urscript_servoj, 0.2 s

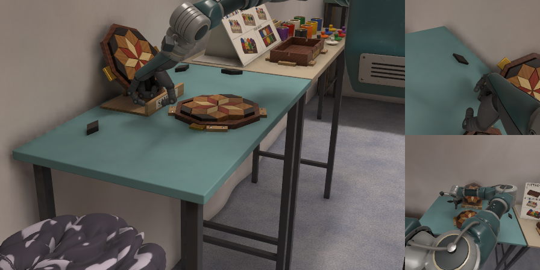R joints 89 33 -102 103 56 -65 74, 560 -17 41, -10 1 -99, 99 13 -10, 25, tips 17 19 106, 17 75 108, 6 44 74, -10 40 62, -22 39 58. Torso joints 646. Base. Camera -24 1041 479, 37 -85 -39, -92 -40 1
servoj([1.5530, 0.5732, -1.7851, 1.8063, 0.9695, -1.1418, 1.2952])
rq_move(188)
set_thumb([0.017, 0.019, 0.106])
set_index([0.017, 0.075, 0.108])
set_middle([0.006, 0.044, 0.074])
set_ring([-0.010, 0.040, 0.062])
set_little([-0.022, 0.039, 0.058])
set_torso([0.646])
set_base([0.000, 0.000, 0.0000])

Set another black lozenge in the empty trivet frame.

servoj([1.5286, 0.4233, -1.7694, 1.6574, 0.9198, -1.2046, 1.4190])
rq_move(189)
set_thumb([0.016, 0.019, 0.107])
set_index([0.016, 0.075, 0.108])
set_middle([0.006, 0.044, 0.073])
set_ring([-0.010, 0.040, 0.064])
set_little([-0.021, 0.039, 0.059])
set_torso([0.647])
